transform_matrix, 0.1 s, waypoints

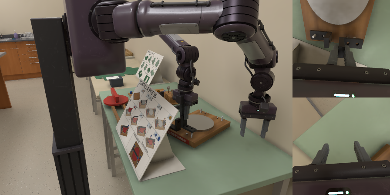R 545 -321 968, 0 0 -100, -84 54 0, 60. L 406 -59 948, 0 0 -100, 32 -95 0, 14. Base. Camera -64 -831 1396, 32 87 -37, 93 -36 -2
right matrix: -0.543 -0.839 -0.002 0.545 -0.839 0.543 0.002 -0.321 0.000 0.003 -1.000 0.968; gripper: 0.060
left matrix: 0.947 0.320 0.003 0.406 0.320 -0.947 0.001 -0.059 0.003 0.000 -1.000 0.948; gripper: 0.014
base: 0.000 0.000 0.000

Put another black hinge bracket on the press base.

right matrix: -0.543 -0.840 -0.002 0.545 -0.840 0.543 0.001 -0.321 0.000 0.002 -1.000 0.969
left matrix: 0.943 0.332 0.004 0.409 0.332 -0.943 -0.004 -0.058 0.003 0.006 -1.000 0.940; gripper: 0.000
